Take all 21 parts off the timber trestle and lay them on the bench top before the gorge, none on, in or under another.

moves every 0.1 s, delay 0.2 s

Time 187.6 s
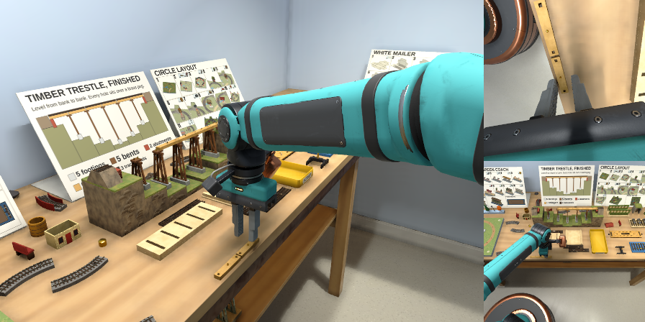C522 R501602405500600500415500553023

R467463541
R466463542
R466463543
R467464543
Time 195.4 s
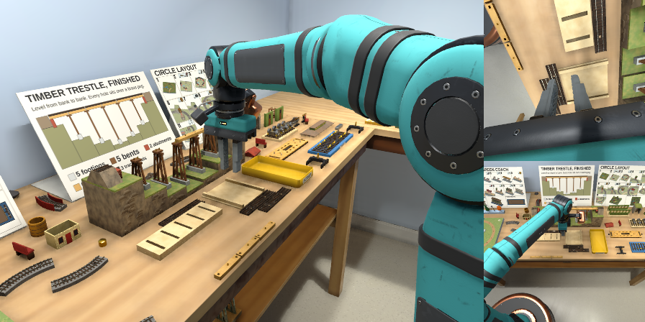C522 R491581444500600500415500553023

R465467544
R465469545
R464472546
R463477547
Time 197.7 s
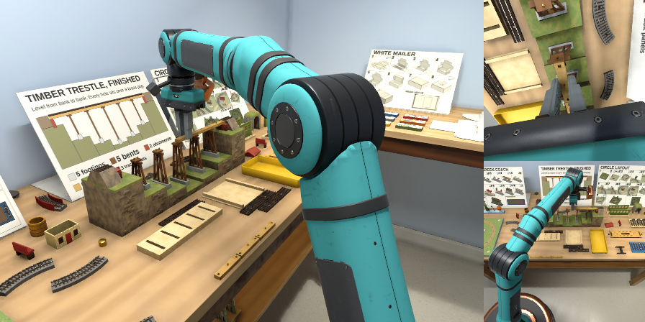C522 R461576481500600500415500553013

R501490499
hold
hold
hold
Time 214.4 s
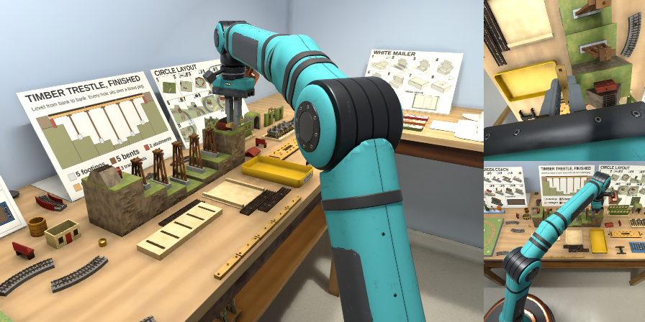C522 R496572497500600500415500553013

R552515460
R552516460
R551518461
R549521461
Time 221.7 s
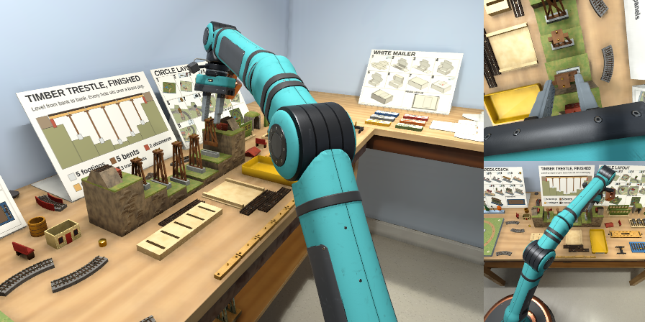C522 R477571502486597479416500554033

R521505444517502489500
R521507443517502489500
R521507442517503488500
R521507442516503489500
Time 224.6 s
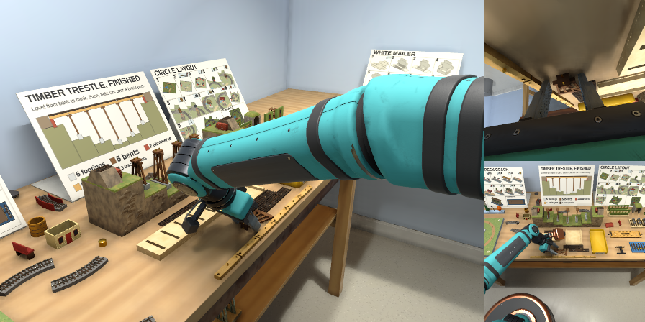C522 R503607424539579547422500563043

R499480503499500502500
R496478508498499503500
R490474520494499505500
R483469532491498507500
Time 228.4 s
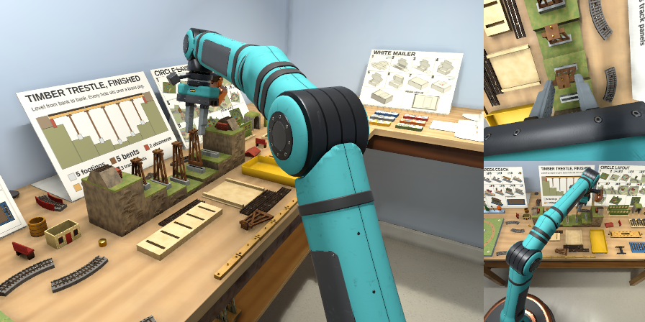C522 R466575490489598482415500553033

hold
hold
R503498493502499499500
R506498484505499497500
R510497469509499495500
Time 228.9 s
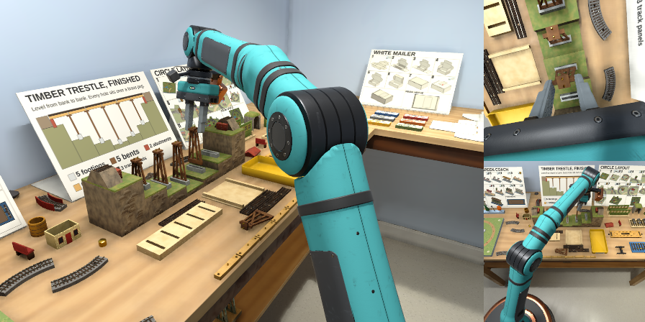C522 R466574490489598482415500553033

R513496458513499492500
R516496449516498490500
R518497445518498489500
R518499444518498489500
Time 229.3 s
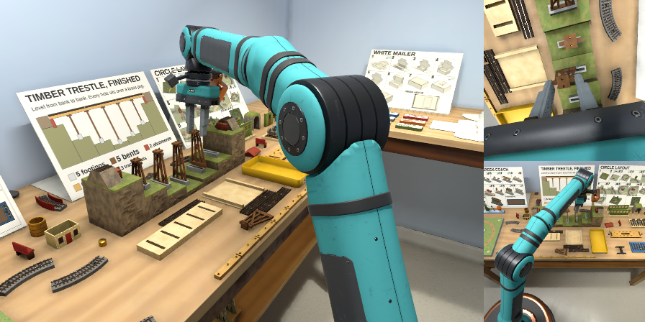C522 R469574481495599491415500552033

R518500444518498490500
R518501444517498490500
R518503444517497490500
R518506444517498490500
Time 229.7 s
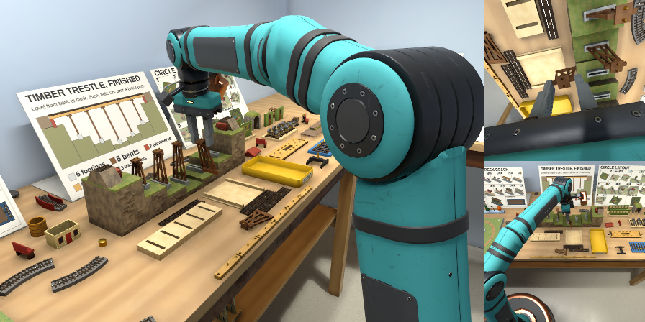C522 R476574461508599514414500550033

R517509445518498490500
R517514446517498490500
R516519449516498491500
R514527456513498493500
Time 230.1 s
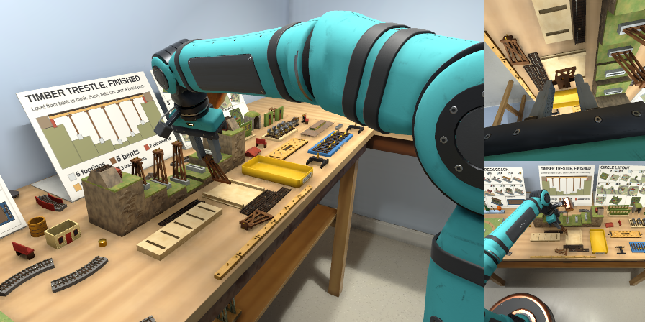C522 R482576441520591536412500548033

R511533465510499495500
R506535477506499497500
R502533486503500498500
R498529490
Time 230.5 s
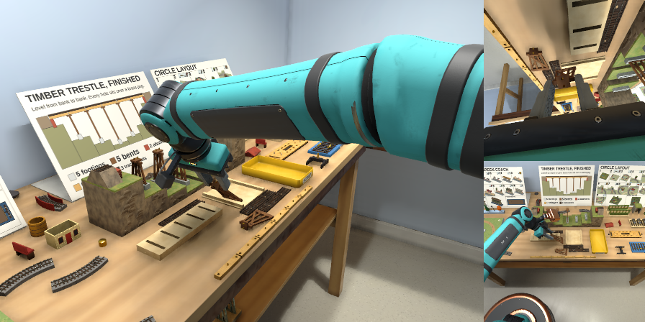C522 R487584426526581552411500546033

R496528489
R496528489
R497528491
R499523495
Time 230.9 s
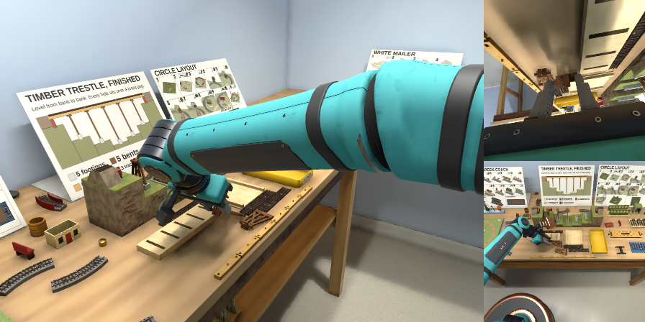C522 R487596420528578555411500546034

R499515498
R500507499
hold
hold
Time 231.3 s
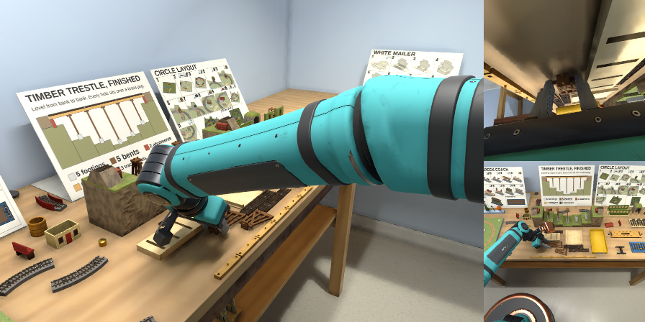C522 R486606418528579555411500546034

R501499499500500500514
R501499499500500500510
hold
hold
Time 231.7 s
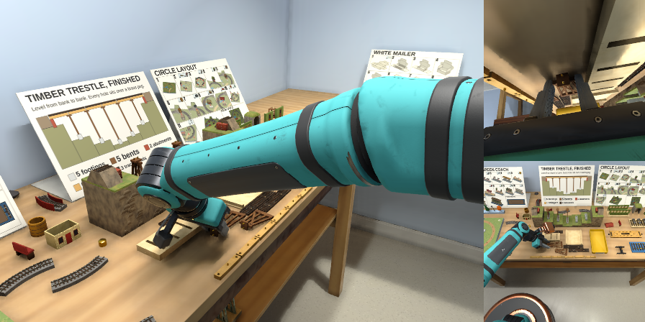C522 R486607418528579555411500546034

R501498499
R501492499
R500485500
R498480502498500501500
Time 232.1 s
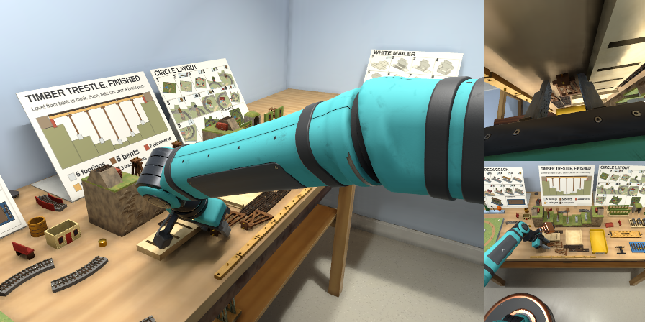C522 R486607418528579555411500546043

R494478507495500503500
R487474515490501506500
R480470524486501508500
R474468529483502509500
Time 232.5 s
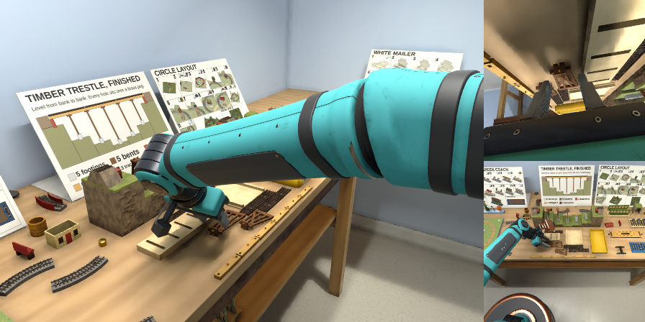C522 R485602418528580554411500546043

R472467531481502510500
R472468532481502511500
R472468532481502512500
R472469532481502512500
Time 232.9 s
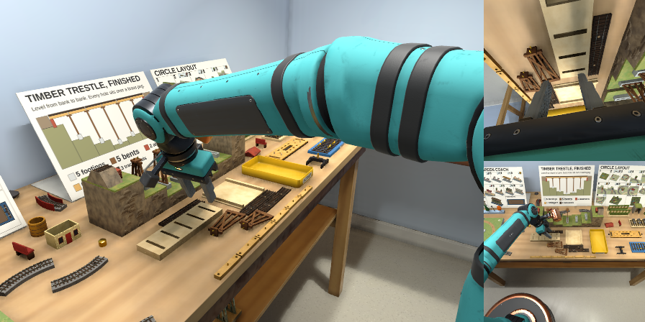C522 R476591428519592535412500548043

R472470532481502512500
R473471532481502511500
R473472531481502511500
R473473531481502512500
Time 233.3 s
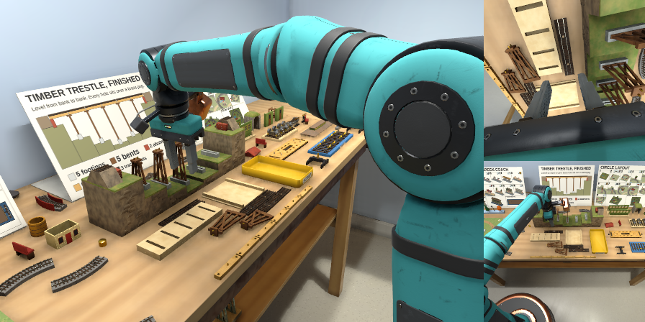C522 R465579440506599510413500550043

R472475531481502512500
R475479529483502511500
R478486525485501510500
R485499516489501507500
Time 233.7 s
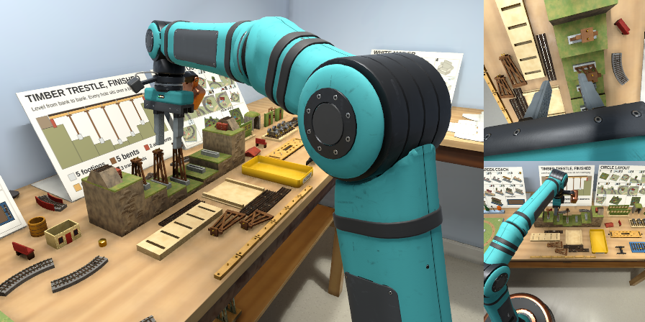C522 R455570452492599486415500552043

R492512509494501504500
R497525503
R500530500
R501527499
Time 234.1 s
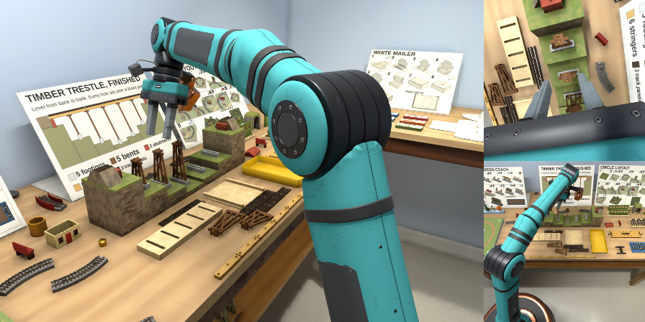C522 R448569460482594472415500553043

R502518499500500500500
R502508499
hold
hold
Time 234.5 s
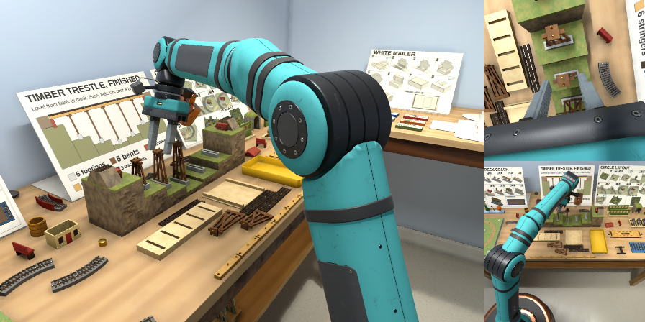C522 R448579460482594471415500553043

hold
R501498499500500500486
hold
hold
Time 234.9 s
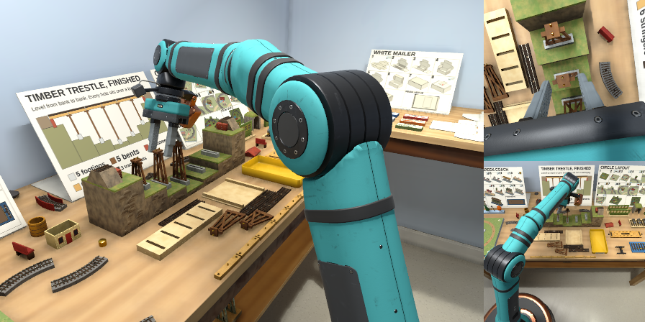C522 R448579460482594471415500553043

hold
R501498499
R501493499
R501487499
R501484499
R501486499
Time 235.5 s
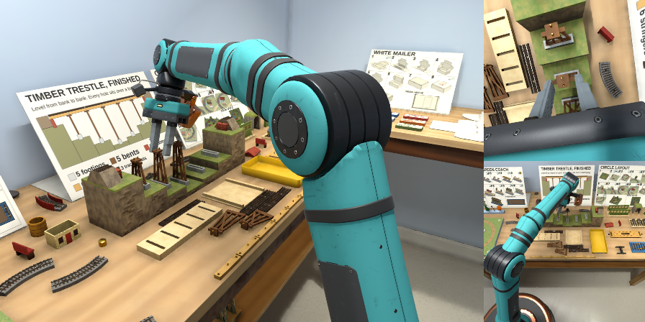C522 R448579460482594471415500553033

R501491499
R501495499
hold
hold
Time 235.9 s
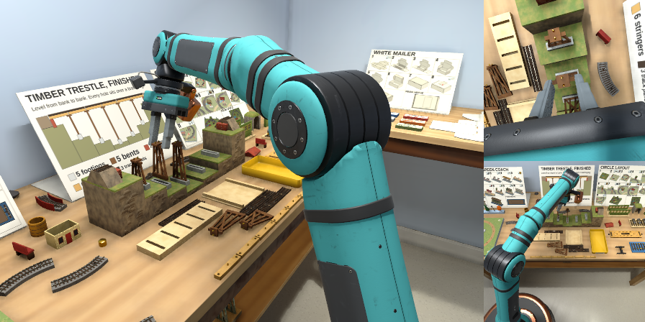C522 R448574460482594471415500553033

hold
R501493499
R501488498
R505487494502500499500
R509490488504501498500
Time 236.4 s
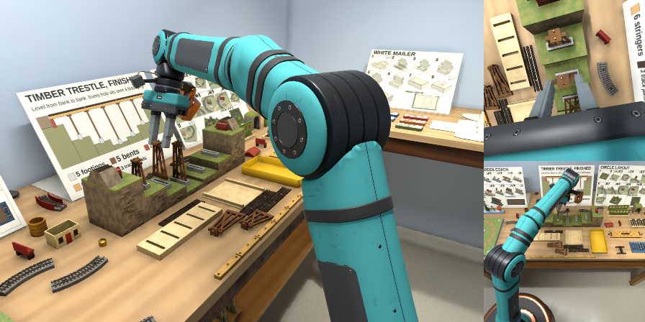C522 R448574460482594471415500553033

R519494476509501495500
R527497465513502492500
R534499457516502489500
R536500454518502488500
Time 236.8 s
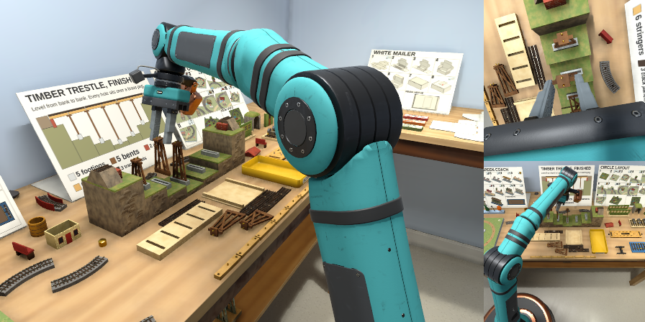C522 R451571456484596476416500554033

R537502453518502488500
R537502452518502488500
R537503452517503487500
R537504452517503487500
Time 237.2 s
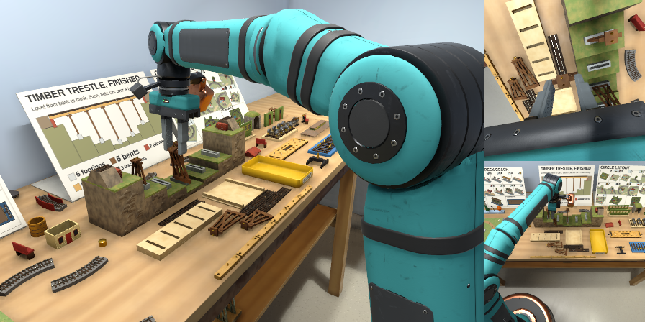C522 R463571440498600497417500556033

R537507453517503487500
R537509453517502487500
R536514454516502487500
R533520457515502488500
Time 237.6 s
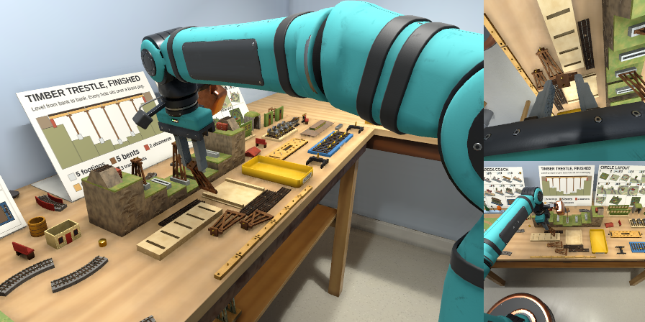C522 R477573423513597519419500559033

R526530466511502491500
R518537476508501494500
R510539488
R504537494
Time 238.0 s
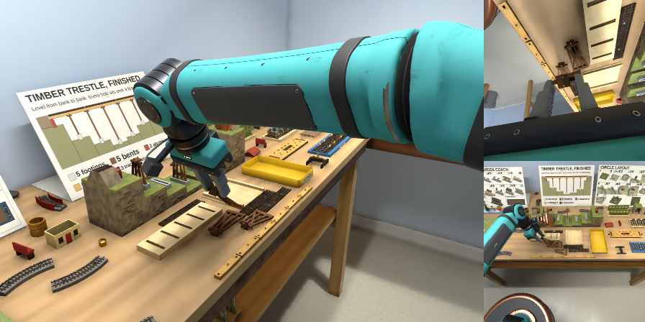C522 R489581408528589537421499561033

R498533494
R494530491500500500500
R493528490
R495528492
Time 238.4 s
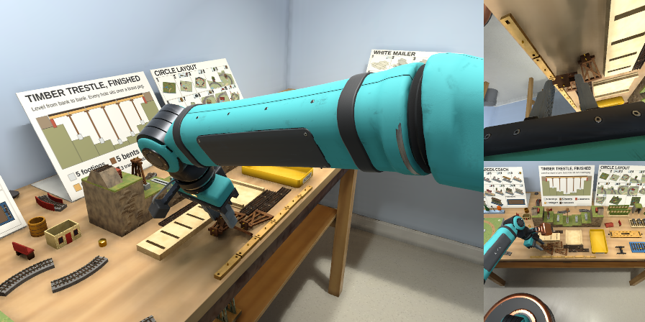C522 R491595405530587540421500561034

R497523495
R499516497
R500507498
hold
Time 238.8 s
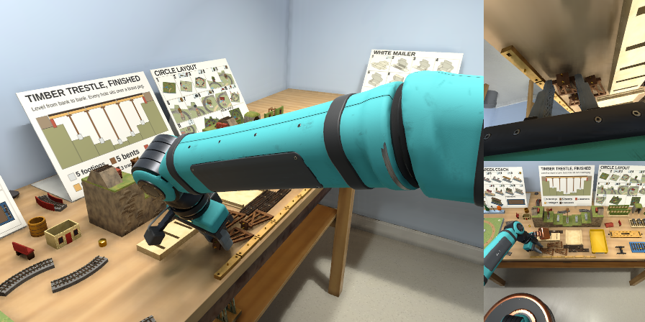C522 R489605402531586540421500561034

R501500499
hold
hold
R501499499
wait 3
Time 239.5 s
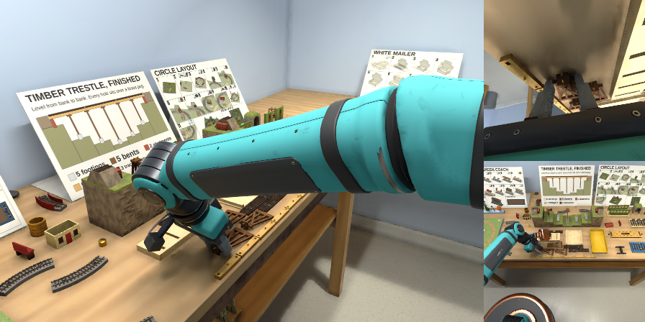C522 R489607402530587540421500561033

R501499499500500500514
R500499499500500500510
hold
hold
R501496499
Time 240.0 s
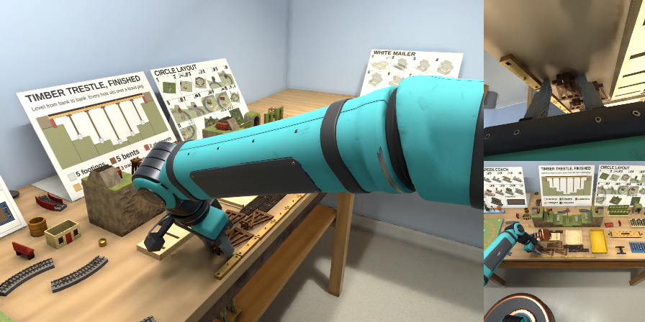C522 R488607402531587540421500561043

R501491499
R500485500
R497481503498500501500
R491478509496500503500
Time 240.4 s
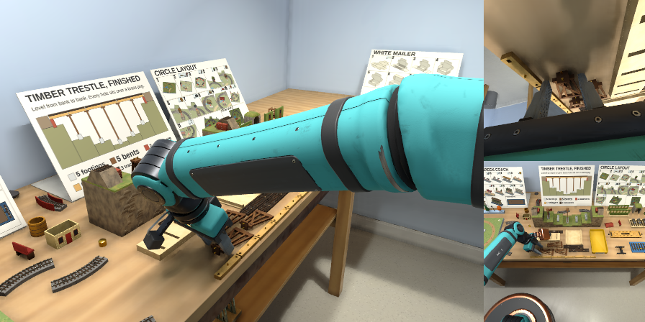C522 R488606402531587540421500561043

R481474517493499506500
R472470525490498508500
R466467531487498510500
R463467533486498511500
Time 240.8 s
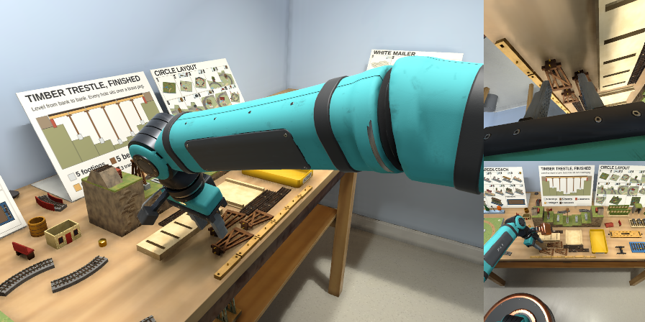C522 R484597406526590534421500561043

R461467534486498511500
R461467534486498511500
R461468535485497511500
R461469535485497512500
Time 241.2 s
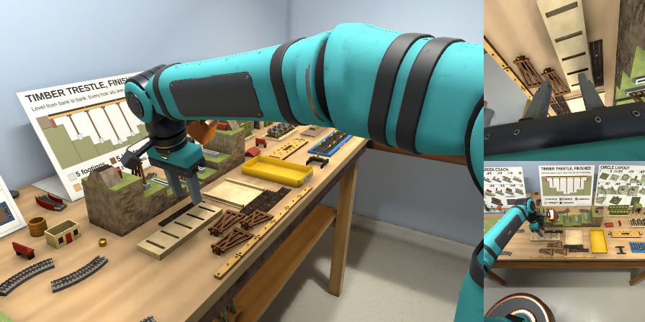C522 R470586418513598518419500559043

R461469535485498512500
R461470535485498511500
R461472535485498511500
R463476533485498510500
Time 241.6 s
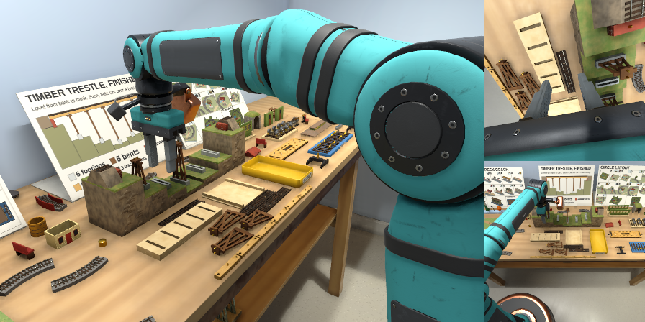C522 R455574431499600499417500556043

R468482528487498509500
R476492521490498507500
R486505511494499504500
R494518505497500502500
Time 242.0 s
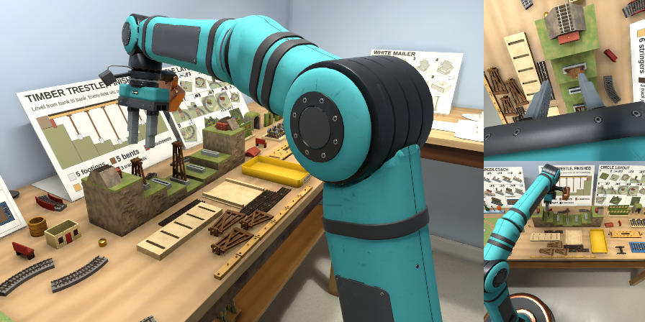C522 R441567443488597481416500554043

R499527501
R500529500
R501523499
R501514499
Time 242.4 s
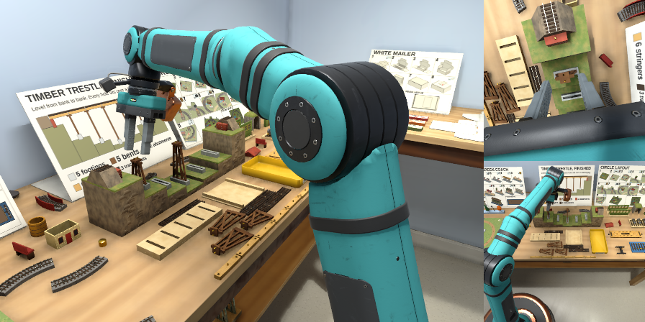C522 R438574445486596477415500553043

hold
hold
R501499499
hold
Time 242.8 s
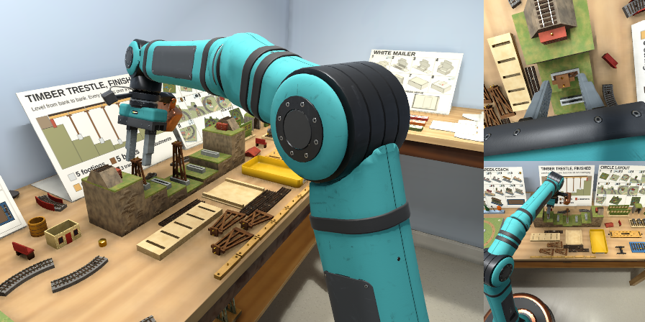C522 R438579445486596477415500553043

hold
R501498499500500500486
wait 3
R501496499
R501491499
R501486499
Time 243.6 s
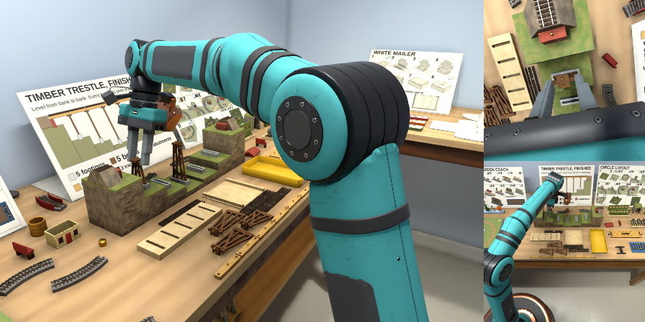C522 R438579445486596477415500553033

R501485499
R501487499
R501492499
hold
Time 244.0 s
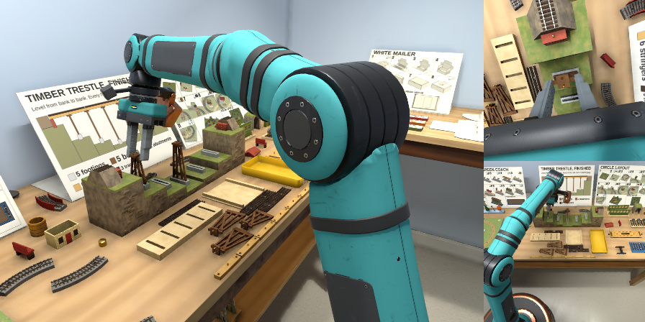C522 R438576445486596477415500553033

hold
hold
R504492498
R508487495
R521484486500499501500
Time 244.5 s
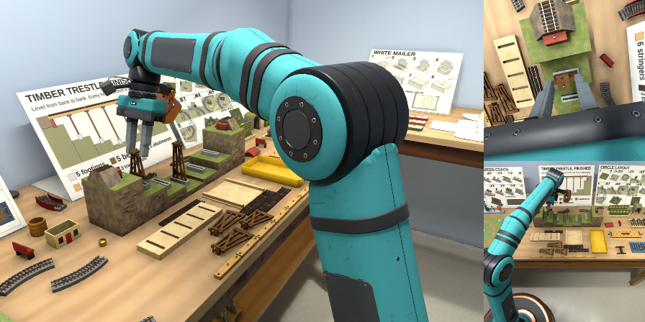C522 R438574445486596477415500553033

R535487476
R544493467503498499500
R547498461506498496500
R543504456510498493500
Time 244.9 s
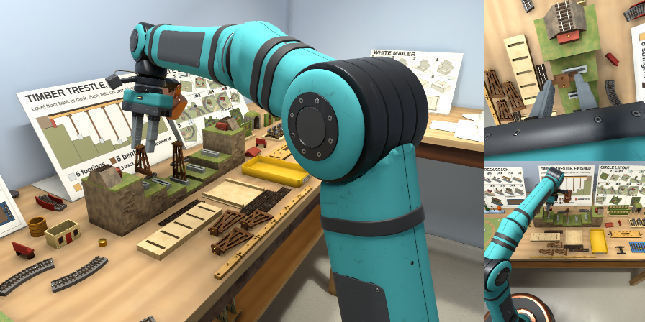C522 R445570441485596476415500553033

R539507454513498491500
R534509452516498490500
R530510452518499489500
R526510454519499489500
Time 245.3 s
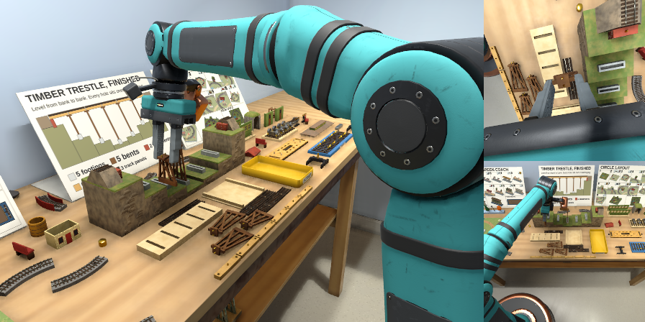C522 R459571428490598484414500551033

R524511455519499489500
R523513456519499489500
R522515456519499489500
R521520457519499489500
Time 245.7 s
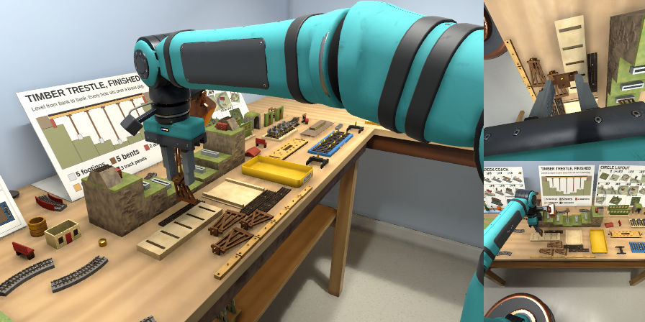C522 R471576410506599510413500549033

R520527459518499490500
R518535464515499492500
R514540472511499494500
R508539481506500496500
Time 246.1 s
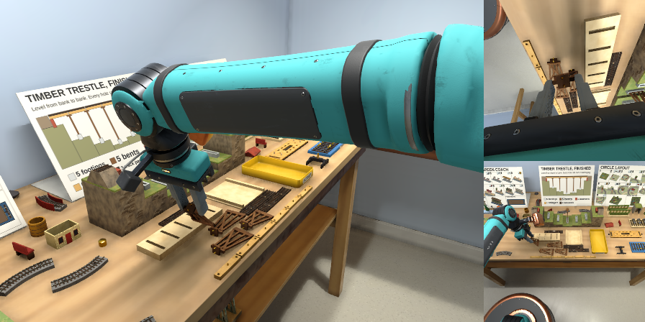C522 R478583394519592534413500548033

R503535488
R498531491
R496528491500500500500
R497523492
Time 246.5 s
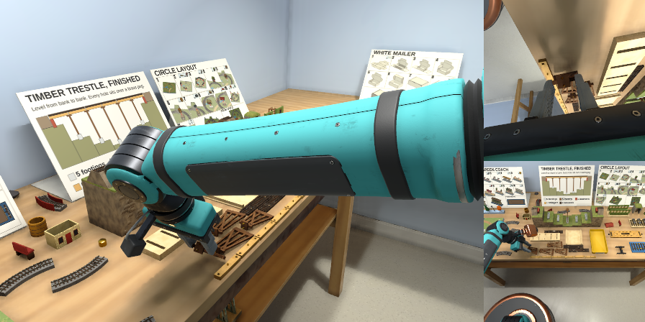C522 R482597386524587544412500548033

R498516495
R500509498
hold
hold
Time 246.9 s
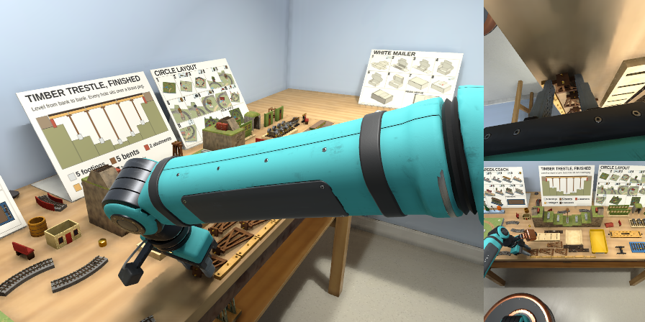C522 R481607384524587544412500548034

R501499499
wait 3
R500499499500500500514
R500499499500500500510
hold
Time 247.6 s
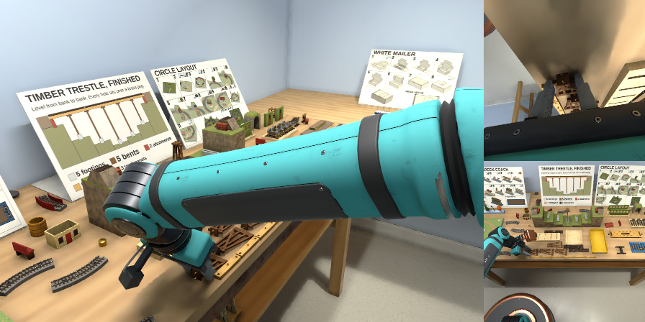C522 R481607384524587544412500548033

hold
hold
R501494500
R501487500
R500482503500500501500
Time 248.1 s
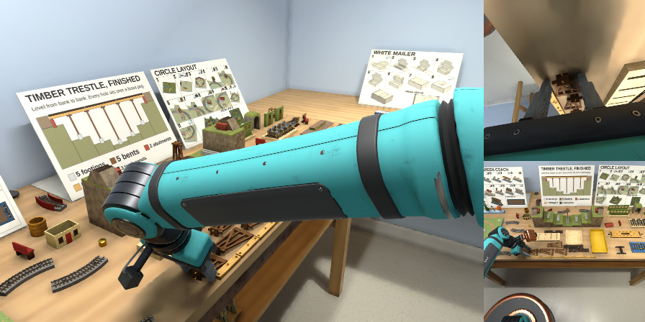C522 R481607384524587544412500548043

R498481508498500501500
R495480521495501503500
R491477535492501505500
R489474546489501506500
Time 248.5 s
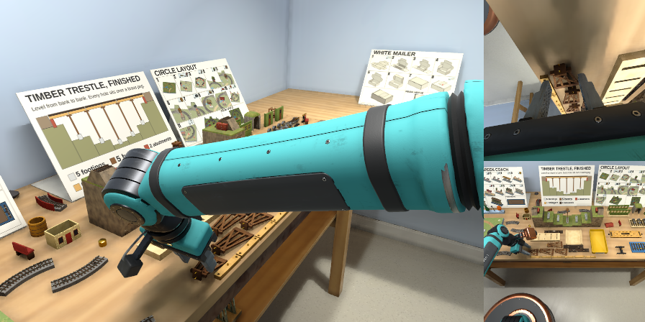C522 R481602385523587543412500548043

R488473551488501507500
R487474553488501507500
R487474554488501508500
R487475554488501508500
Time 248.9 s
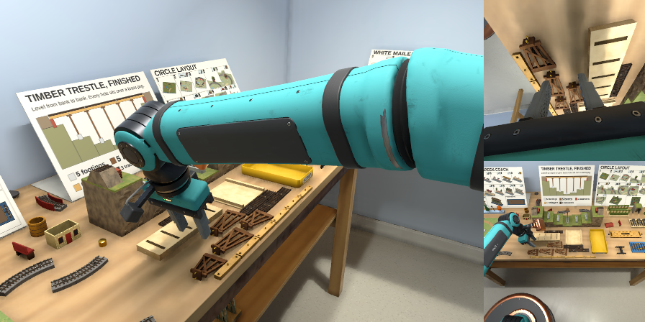C522 R476594400518594531413500549043

R488475555487501508500
R488475555487501508500
R488476555488501508500
R487476554488501508500
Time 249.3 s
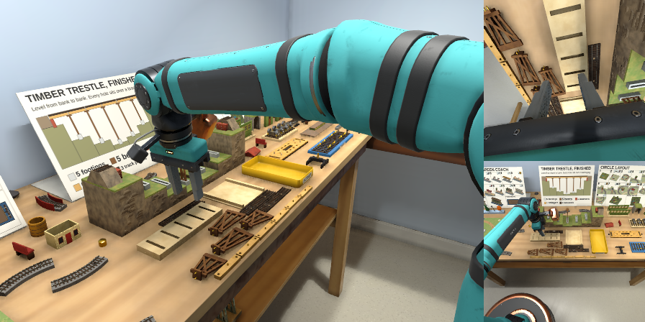C522 R471585420508599514413500550043

R487476554488501508500
R487477555487501508500
R487478556487501508500
R487479556487501508500
